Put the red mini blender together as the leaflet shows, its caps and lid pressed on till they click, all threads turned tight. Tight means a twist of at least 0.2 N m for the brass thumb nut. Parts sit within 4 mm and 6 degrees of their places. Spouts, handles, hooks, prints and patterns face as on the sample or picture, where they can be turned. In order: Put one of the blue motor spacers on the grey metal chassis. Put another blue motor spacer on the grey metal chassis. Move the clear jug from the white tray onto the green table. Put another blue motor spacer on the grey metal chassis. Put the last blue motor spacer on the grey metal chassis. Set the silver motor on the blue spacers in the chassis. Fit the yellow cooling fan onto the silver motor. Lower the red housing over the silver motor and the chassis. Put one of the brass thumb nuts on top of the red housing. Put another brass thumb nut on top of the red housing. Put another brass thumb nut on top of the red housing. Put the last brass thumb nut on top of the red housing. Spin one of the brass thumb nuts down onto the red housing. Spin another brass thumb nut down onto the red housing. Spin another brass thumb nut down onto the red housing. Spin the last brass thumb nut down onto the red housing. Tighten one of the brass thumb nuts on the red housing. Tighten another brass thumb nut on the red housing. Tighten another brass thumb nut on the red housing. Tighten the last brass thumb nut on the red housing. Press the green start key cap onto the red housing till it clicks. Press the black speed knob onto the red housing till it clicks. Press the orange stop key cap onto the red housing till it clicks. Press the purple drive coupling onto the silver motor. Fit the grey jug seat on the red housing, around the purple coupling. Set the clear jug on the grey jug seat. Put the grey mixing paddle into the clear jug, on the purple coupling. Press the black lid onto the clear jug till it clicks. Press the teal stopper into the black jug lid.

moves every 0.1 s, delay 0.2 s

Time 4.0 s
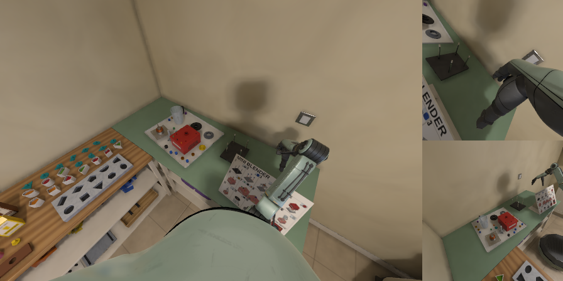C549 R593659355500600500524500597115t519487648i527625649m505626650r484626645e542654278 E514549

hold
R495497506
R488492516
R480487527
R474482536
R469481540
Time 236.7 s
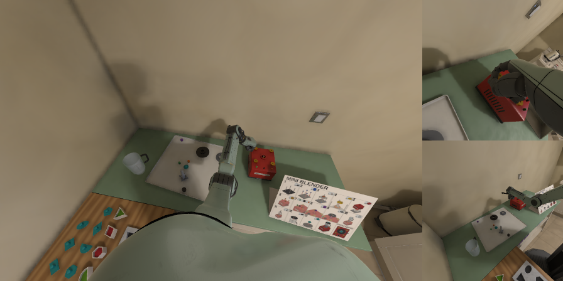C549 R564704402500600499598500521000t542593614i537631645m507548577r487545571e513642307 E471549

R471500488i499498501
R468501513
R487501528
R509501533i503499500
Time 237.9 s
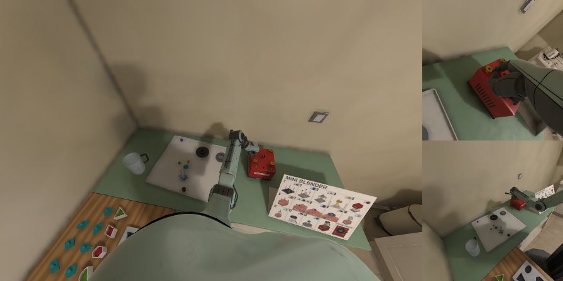C549 R563703393500600501598500521000t542593614i537632645m507548577r487545571e511650300 E471549

R523500519i502501500
R533499495i502504499
R520499476
R496499467i499500500
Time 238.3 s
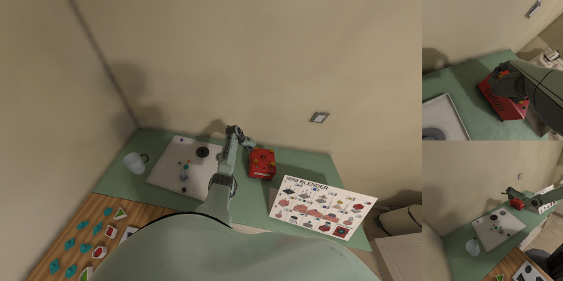C549 R563704402500600499598500521000t542593614i537631645m507548577r487545571e512642308 E471549

R485500474i499500500
R489501489i499497501
hold
hold
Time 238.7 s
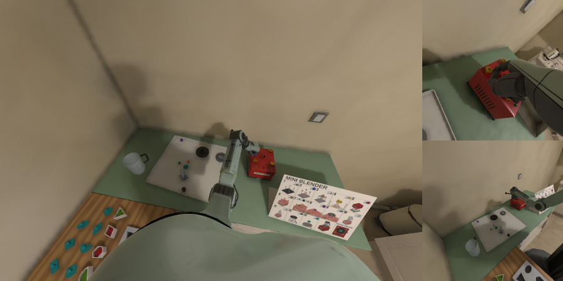C549 R565704392500600501598500521000t542593614i537633645m507548577r487545571e511650299 E471549

hold
hold
hold
R498499499
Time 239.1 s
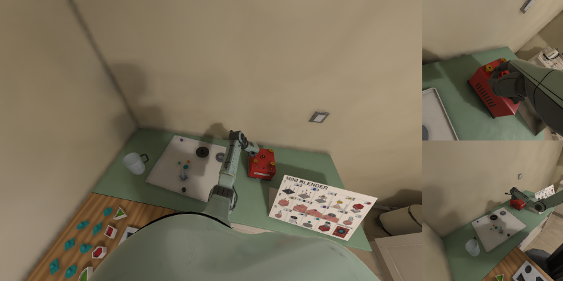C549 R564704391500600500598500521000t542593614i537632645m507548577r487545571e511650298 E471549

hold
hold
hold
hold
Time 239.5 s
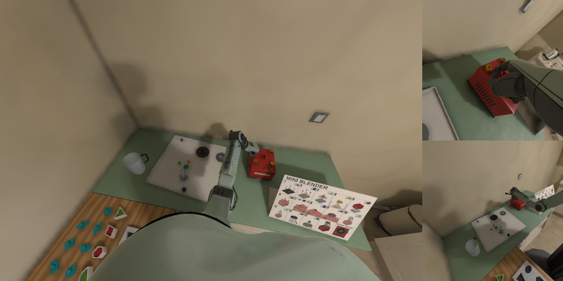C549 R564704391500600500598500521000t542593614i537632645m507548577r487545571e511650298 E471549

R485498508
R475498518
R489499527
R511499530
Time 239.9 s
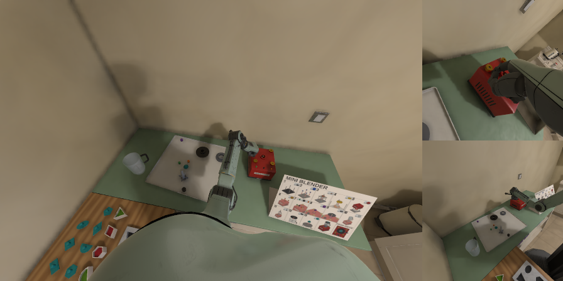C549 R561703393500600500598500521000t542593614i536632645m507548577r487545571e510650299 E471549

R528499511
R532500488i501504498
R513500471i499503499
R489500466
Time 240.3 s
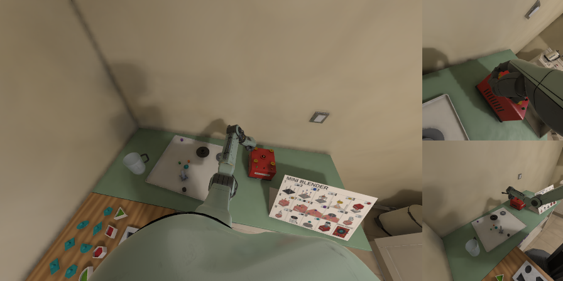C549 R564703401500600500598500522000t542593614i538630646m507548577r487545571e513642307 E471549

R471500486i498498501
R469501511i499497501
R489501529
R512501532i502499500
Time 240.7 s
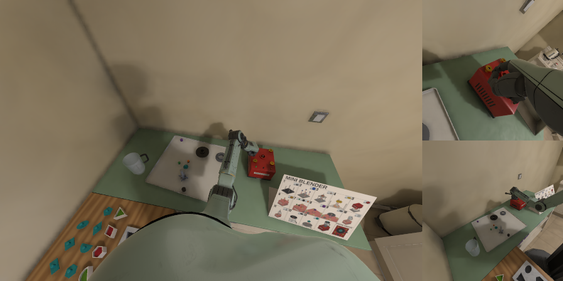C549 R561703393500600501598500522000t542593614i537633645m507548577r487545571e510650300 E471549

R529500511
R531500486
R511499470
R488499467
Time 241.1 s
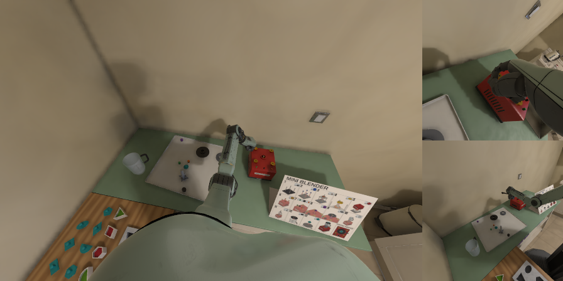C549 R565703400500600499598500522000t542593614i538632645m507548577r487545571e513643305 E471549

R472500487
R469501512i500497502
R489502528i500499501
R512502531i503499500
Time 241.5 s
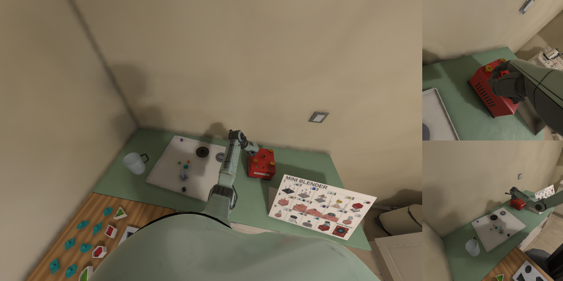C549 R562703393500600501598500522000t542593614i537633645m507548577r487545571e510650300 E471549

R528500510i501501499
R531499486
R512499470i499501500
R488499467
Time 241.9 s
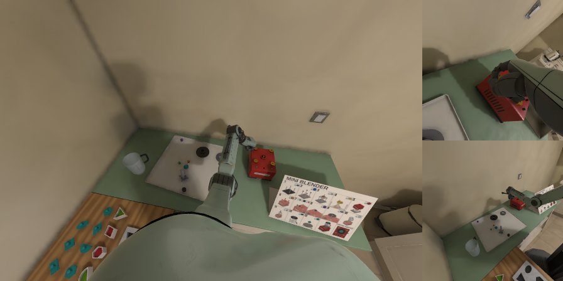C549 R565703400500600500598500522000t542593614i539631645m507548577r487545571e513643305 E471549

R471500487i498498501
R469501511i499497501
R489502528i500499500
R512502531
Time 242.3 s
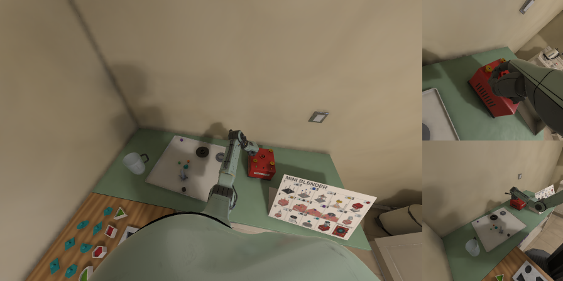C549 R561703393500600501598500522000t542593614i537632645m507548577r487545571e510650300 E471549

R529500510
R531499486i501503499
R512499470
R489500466
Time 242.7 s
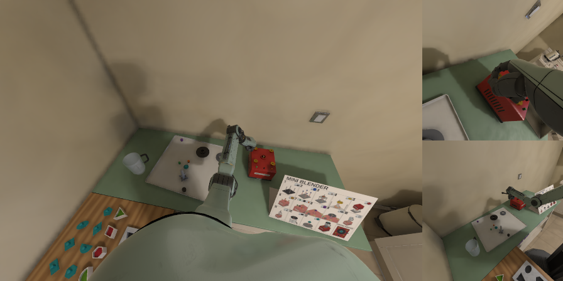C549 R564703401500600500598500522000t542593614i538630645m507548577r487545571e513642307 E471549

R472501487
R469501512i499497501
R489501528i500499501
R512501531
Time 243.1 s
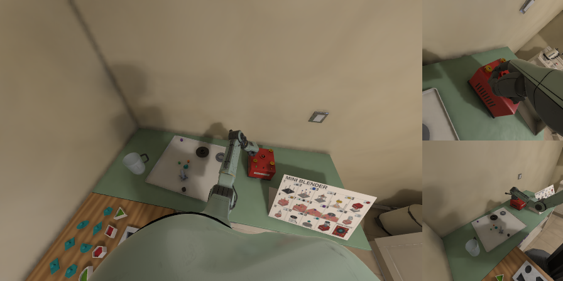C549 R562703393500600501598500522000t542593614i537633645m507548577r487545571e510650300 E471549

R528500510
R531499486i501503499
R512499469i500502499
R488500466
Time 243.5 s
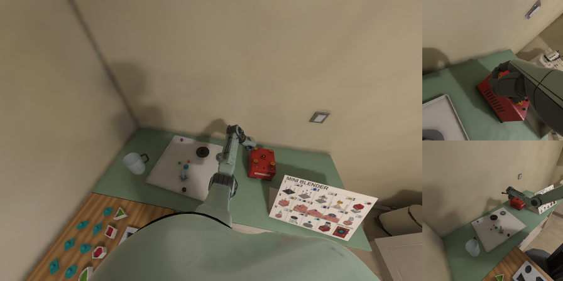C549 R564703401500600500598500522000t542593614i537631646m507548577r487545571e513642307 E471549

R471501487i499497500
R469501512i499498500
R489501528i500499500
R513501531
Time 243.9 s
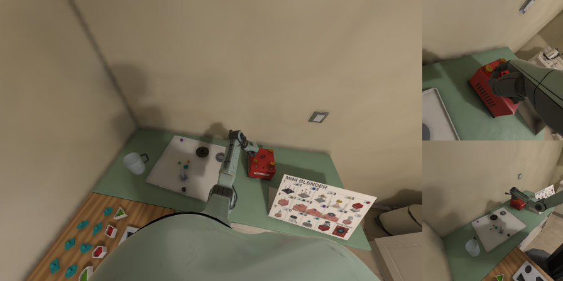C549 R562703393500600501598500522000t542593614i537633645m507548577r487545571e510650300 E471549

R529500510i501500500
R531500486i501502500
R511500470
R488499467
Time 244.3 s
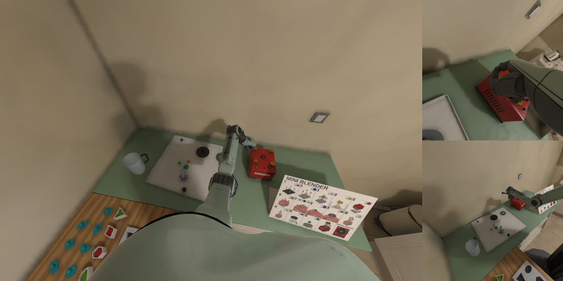C549 R564703401500600500598500522000t542593614i538630645m507548577r487545571e513642307 E471549

R472500487i498498501
R469502511
R489502527i501499500
R511502531i503499500
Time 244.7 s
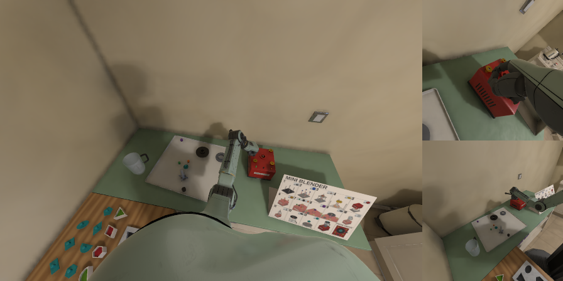C549 R562703394500600501598500521000t542593614i536633645m507548577r487545571e510650300 E471549

R528500511i502501499
R532499487i502504499
R512499470i500502499
R491499466i498501500
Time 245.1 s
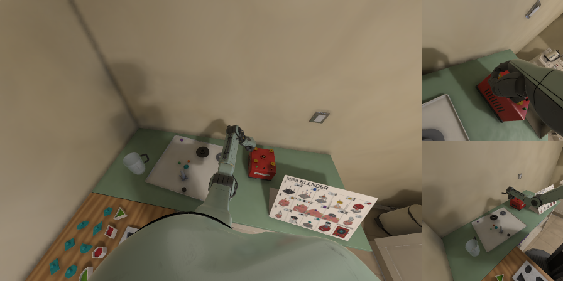C549 R564704401500600500598500521000t542593614i537630646m507548577r487545571e513642307 E471549

R486500478i498498501
Ri499498501
R499502500i500499500
R501502500
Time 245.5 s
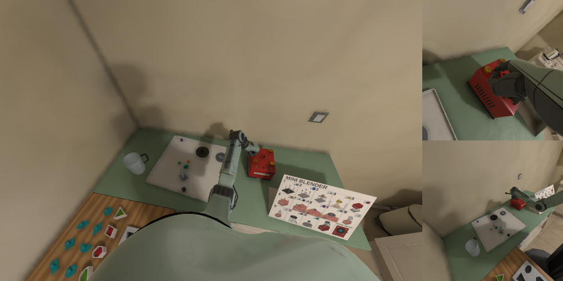C549 R564703392500600501598500522000t542593614i537633645m507548577r487545571e511650299 E471549

R500499497
R497494487
R494489476
R493485465
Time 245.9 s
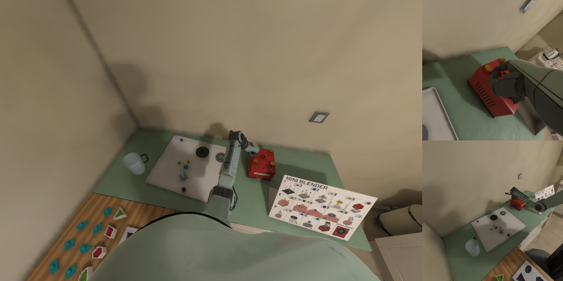C549 R564703391500600500598500521000t542593614i537632645m507548577r487545571e510650297 E471549

R492482458
R492489456
R492499457
R494511470
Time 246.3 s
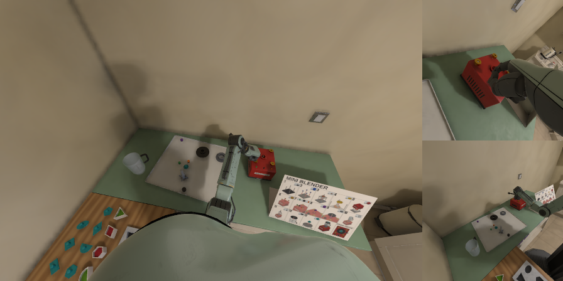C549 R561697377500600501598500522000t542593614i537632645m507548577r487545571e508658285 E471549

R497521486
R500518496
hold
hold
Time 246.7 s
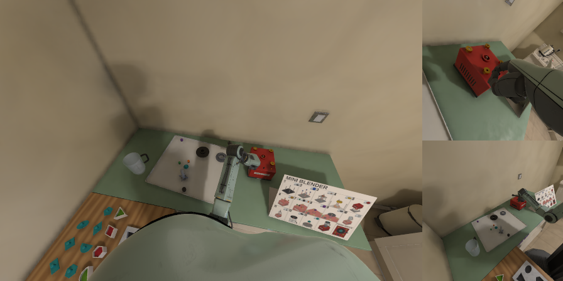C549 R559701365500600501598500522000t542593614i537632645m507548577r487545571e505663274 E471549

hold
R486500509
R476501520
R490501528
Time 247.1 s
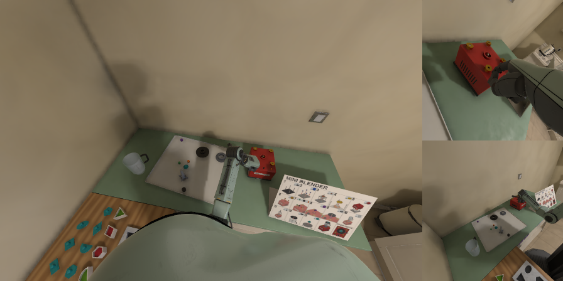C549 R559703364500600500598500522000t542593614i537632645m507548577r487545571e505663273 E471549

R510501531i503501500
R527501513i504503499
R532501489500500500500
R514500471i501504498
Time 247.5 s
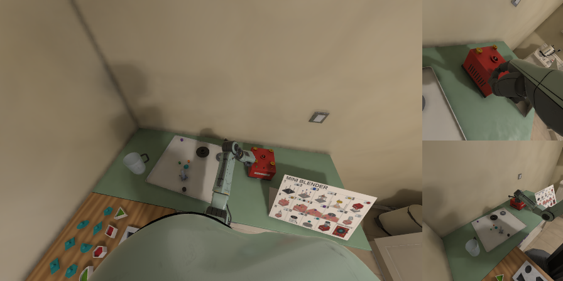C549 R557703375500600500598500521000t542593614i536628647m507548577r487545571e507659282 E471549

R489499467
R471499487i498500500
R469500512
R489502529i499499501
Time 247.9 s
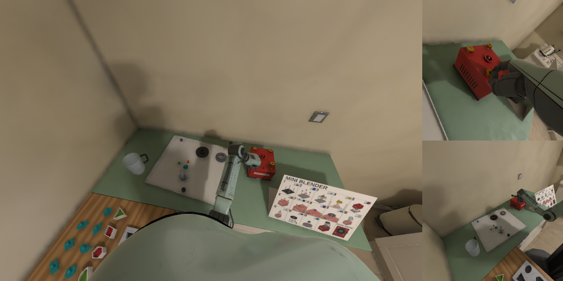C549 R558703366500600500598500521000t542593614i538634644m507548577r487545571e503663275 E471549

R512502533i503498501
R529501513i503502500
R533500488
R512499471i500503499
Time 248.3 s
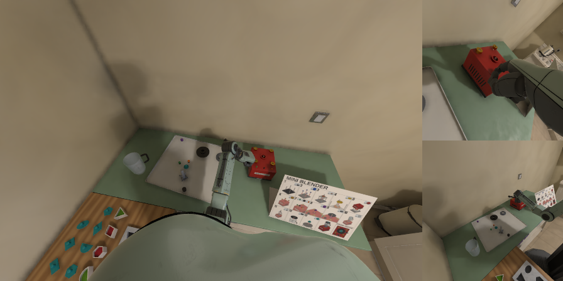C549 R555703374501600500598499521000t542593614i535627647m507548577r487545571e506660281 E471549

R488498468
R472500488
R470501513i499498500
R489501529i500499500
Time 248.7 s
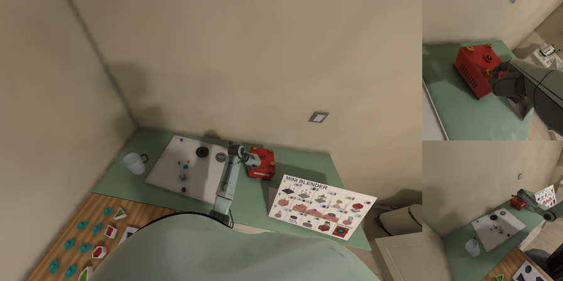C549 R560703366500600500598500521000t542593614i538635644m507548577r487545571e505663275 E471549

R512501533i503498500
R529500513i503503499
R532500488
R512499471
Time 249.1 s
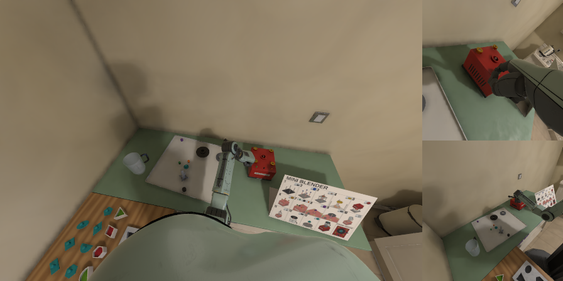C549 R555703374501600500598499521000t542593614i536628646m507548577r487545571e506660281 E471549

R489499468i498501500
R472500488i498498501
R470501512i499497501
R490501529
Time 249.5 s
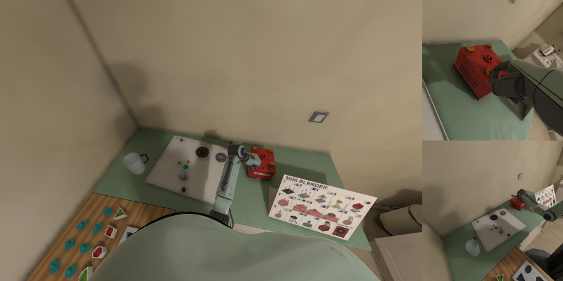C549 R559703366500600500598500521000t542593614i538635644m507548577r487545571e505663275 E471549

R512501532
R529500512i502502499
R532499488
R512499471i499503499
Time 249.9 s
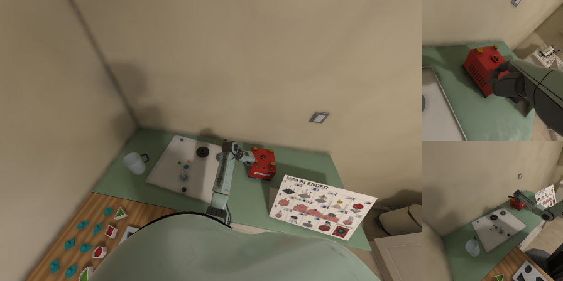C549 R555703374501600500598499521000t542593614i536627646m507548577r487545571e506660281 E471549

R489499468i498502500
R472500487i498499501
R470501512i499498501
R490502529i500498501
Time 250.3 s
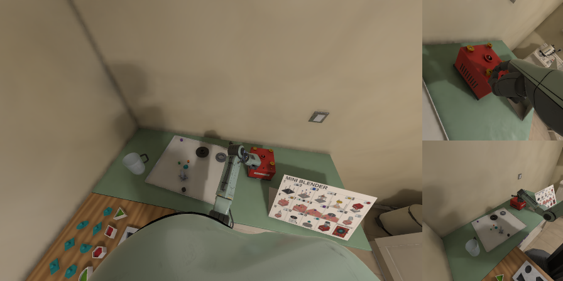C549 R559703366500600500598500521000t542593614i537634644m507548577r487545571e505663275 E471549

R512501533
R529500512i503502499
R532499488i502505498
R512499471
